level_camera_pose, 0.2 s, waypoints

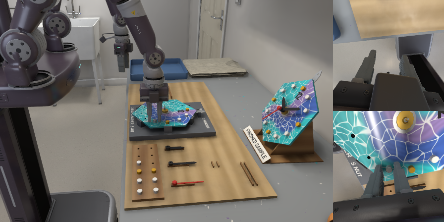R -41 456 838, 0 100 1, 100 0 5, 23. L -200 400 1229, 0 100 0, -19 0 -98, 51. Base. Camera 530, 0 46 89, 100 0 0
R490614460500600501600500505023 L450600557500600500481500402051 B500500500

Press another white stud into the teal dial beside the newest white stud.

R490611458500600501600500505025
